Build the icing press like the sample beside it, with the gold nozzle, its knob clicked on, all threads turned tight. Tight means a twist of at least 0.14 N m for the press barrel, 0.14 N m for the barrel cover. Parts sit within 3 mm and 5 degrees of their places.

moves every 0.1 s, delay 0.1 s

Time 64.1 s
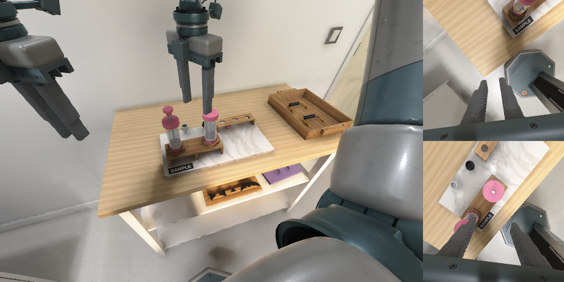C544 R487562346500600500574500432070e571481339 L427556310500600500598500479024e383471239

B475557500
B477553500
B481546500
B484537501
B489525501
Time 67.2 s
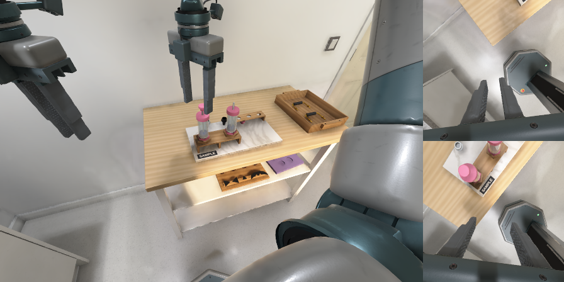C544 R488562347500600500574500432070e572481339 L428556311500600500598500479024e384471239

R520514516505502505500
R529520526507503507500
R536527533510504511500e557534501
R540530539513505513500e566545499
R541530541516506515500e570553495
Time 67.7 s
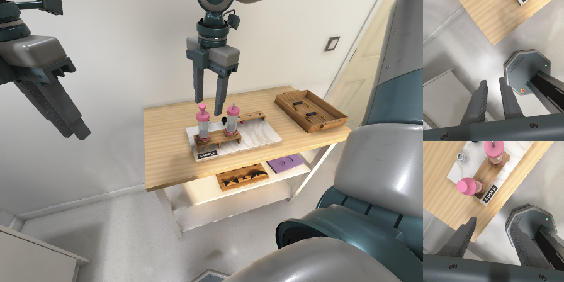C544 R498570357490599509570513430070e592492339 L428556311501600500598500479024e384471239

R539529542517506515500e568558491
R536528541518507515500e564563488
R534526540518507515514e559569485
R532525540519507514500e554573483
R531524541519507514513
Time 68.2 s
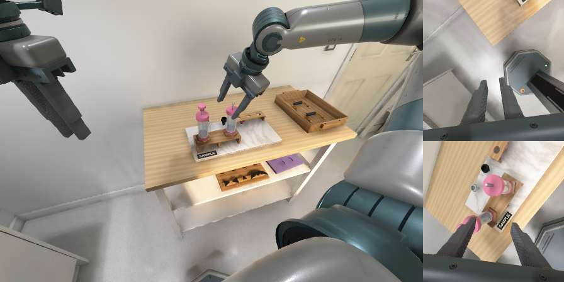C544 R514583375470589534557545431084e619520333 L427556311500600500598500479024e383471239

R529523541519507514500
R529523542519507513513
R528523544520507513500
R527523547521507513515
R527524550521507512500
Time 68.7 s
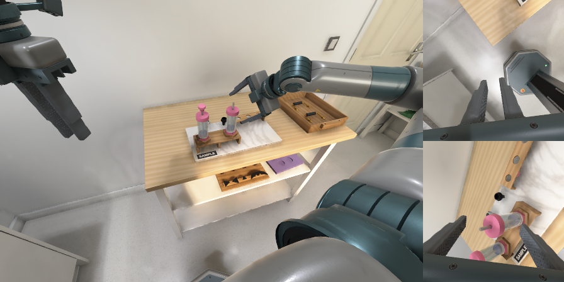C544 R525592392459571557540570442110e632547324 L427556311500600500598500479024e383471239

R526524550520507511503
R521522542516506509500
R516519531512504507500
R512516523510503505500e499509499
R512515520509502504500e498519497
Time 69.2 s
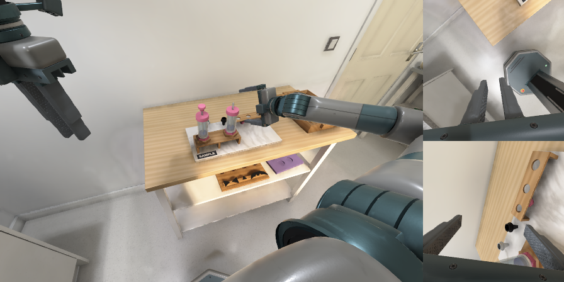C544 R535603412456545577522589460128e637565316 L427556311500600500598500479024e383471239

R511518519508502504500e495545491
R510525520508503504500e489579481
R508532519508503504500e479599475
R504532513506502503500e476588476
R501526507504501502500e479564481
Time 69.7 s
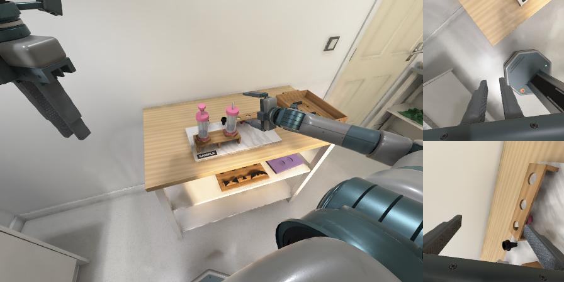C544 R539614421456533584515594471128e632593308 L427556311500600500598500479024e383471239

R500514501e487535489
Re493516495 L499499498
hold
hold
hold
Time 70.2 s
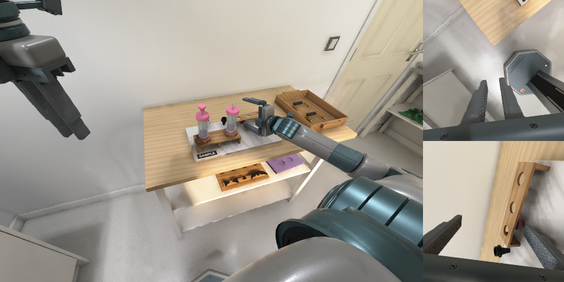C544 R540619422456531585514595473128e629602305 L427556311500600500598500479024e383471239

R500499499
R499499500
R498500502e496505503
R497500505e493508504
R496500507e490510506
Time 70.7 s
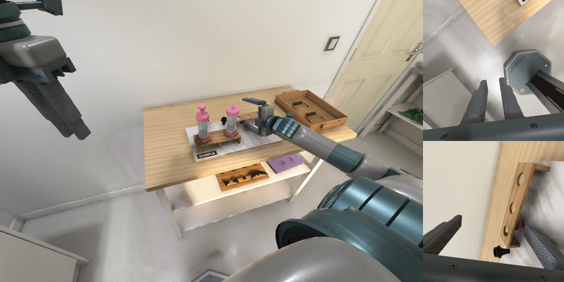C544 R539620423456531585514595473128e628603305 L427556311500600500598500479024e383471239

R495498509e490509507
R494499509e489509508
R494499509e488510508
R494498509e488510508
R494498509e488510508
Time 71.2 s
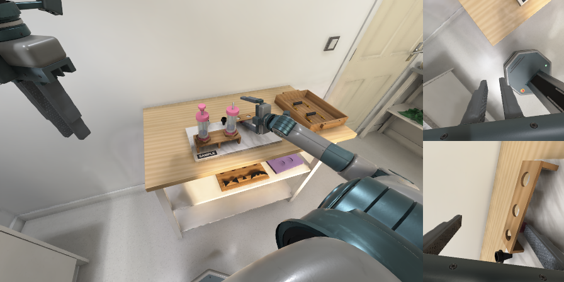C544 R537620428456531585514595473128e624607308 L427556311500600500598500479024e383471239

R494498510e488509508
R493499509e487509508
R494498510e487509508
R494498509e487510508
R494498509e486510508
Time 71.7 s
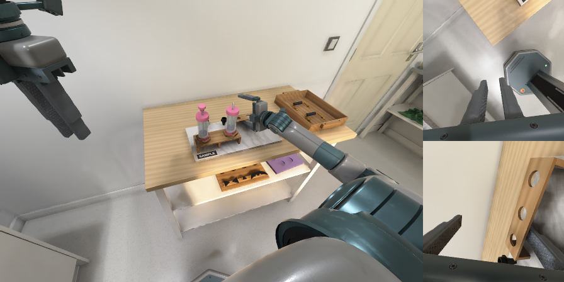C544 R535620432457531585514595473128e619611311 L427556311500600500598500479024e383471239

R494498508e488508507
Re492505505
hold
hold
hold
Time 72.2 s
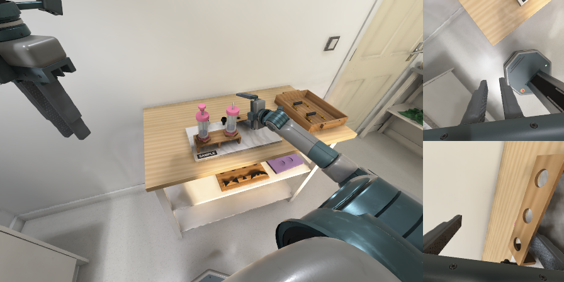C544 R534619435457531585514595473128e616613313 L427556311500600500598500479024e383471239

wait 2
R503499491e500506493
R508499483e501511484
R513499473e507510475
R517497469e513505472
R515498471
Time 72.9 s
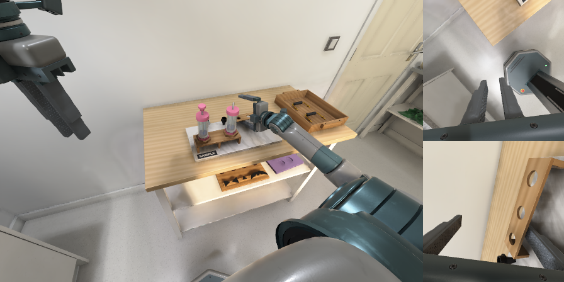C544 R537620428457531585514595473128e618616305 L427556311500600500598500479024e383471239

R511497478
R505492488
R502486495499500500500
R499479499491499497500
R498474501483499493500e517443543
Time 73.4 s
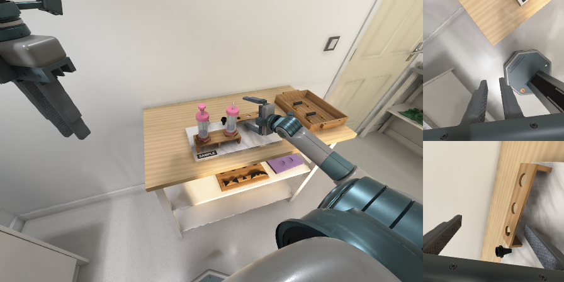C544 R540617423456532584514595472128e621615301 L427556311500600500598500479024e383471239

R497476502478499491500e516429553
R497483503478499491500e509432551
R497490503478499491500e500442546
R498493504479498491495e490458542
R497496504479495491500e478480539
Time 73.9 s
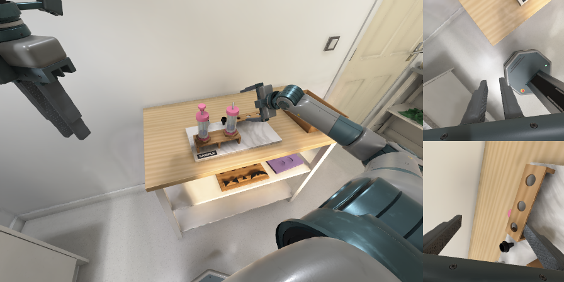C544 R539610425462563568526578443123e625588323 L427556311500600500598500479024e383471239

R496499504479492491500e465501539
R494501504479487490486e453513541
R492504503478480489500e447509544
R491505502479474487487e443499547
R492506501479470485500e439490548
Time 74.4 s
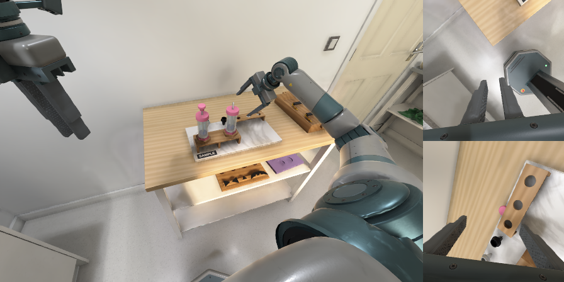C544 R537612427463586536551551430096e607588340 L427556311500600500598500479024e383471239

R494506501480467483487e435481548
R496507501481466480500
R498507502483465478484
R499507504486464478500e435460537
R500508507490463479479e443454531
